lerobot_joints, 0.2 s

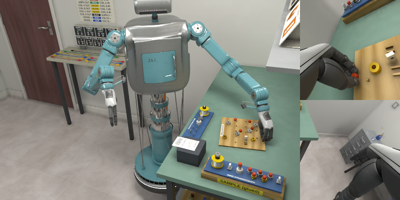R joints 31 35 -13 118 30 -96 26, 492 -283 1021, 0 0 -100, 100 0 0, 96, tips 15 -12 123, 21 106 124, 4 106 125. L joints 38 37 -19 57 40 -50 1, 586 458 844, 0 0 -100, -99 -12 0, 8, tips 14 -34 126, 25 -57 127, 7 -58 126. Torso joints 370. Base. Camera 1696 -190 1778, -87 6 -49, 12 99 -7
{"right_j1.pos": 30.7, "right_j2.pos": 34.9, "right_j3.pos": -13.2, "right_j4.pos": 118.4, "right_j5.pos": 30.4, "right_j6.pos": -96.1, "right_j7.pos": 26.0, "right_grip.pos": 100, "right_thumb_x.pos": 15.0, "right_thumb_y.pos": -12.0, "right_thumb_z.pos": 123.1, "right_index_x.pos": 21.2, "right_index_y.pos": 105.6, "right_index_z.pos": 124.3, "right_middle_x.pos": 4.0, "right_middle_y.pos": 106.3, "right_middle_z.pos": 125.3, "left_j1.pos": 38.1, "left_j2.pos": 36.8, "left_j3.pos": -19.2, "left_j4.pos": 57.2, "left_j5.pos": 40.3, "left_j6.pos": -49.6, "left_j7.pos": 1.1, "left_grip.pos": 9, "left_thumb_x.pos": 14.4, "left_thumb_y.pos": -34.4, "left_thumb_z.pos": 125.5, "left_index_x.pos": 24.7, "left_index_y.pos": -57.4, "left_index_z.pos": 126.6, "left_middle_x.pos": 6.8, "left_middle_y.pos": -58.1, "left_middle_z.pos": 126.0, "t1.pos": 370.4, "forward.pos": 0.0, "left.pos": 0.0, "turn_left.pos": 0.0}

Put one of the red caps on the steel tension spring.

{"right_j1.pos": 30.7, "right_j2.pos": 34.9, "right_j3.pos": -13.1, "right_j4.pos": 118.4, "right_j5.pos": 30.4, "right_j6.pos": -96.1, "right_j7.pos": 26.0, "right_grip.pos": 100, "right_thumb_x.pos": 15.0, "right_thumb_y.pos": -12.0, "right_thumb_z.pos": 123.1, "right_index_x.pos": 21.2, "right_index_y.pos": 105.6, "right_index_z.pos": 124.3, "right_middle_x.pos": 4.0, "right_middle_y.pos": 106.3, "right_middle_z.pos": 125.3, "left_j1.pos": 37.7, "left_j2.pos": 37.1, "left_j3.pos": -19.1, "left_j4.pos": 58.4, "left_j5.pos": 40.0, "left_j6.pos": -50.3, "left_j7.pos": 1.8, "left_grip.pos": 0, "left_thumb_x.pos": 15.5, "left_thumb_y.pos": -42.8, "left_thumb_z.pos": 122.5, "left_index_x.pos": 23.4, "left_index_y.pos": -55.7, "left_index_z.pos": 124.8, "left_middle_x.pos": 6.8, "left_middle_y.pos": -57.3, "left_middle_z.pos": 124.6, "t1.pos": 370.4, "forward.pos": 0.0, "left.pos": 0.1, "turn_left.pos": 0.0}
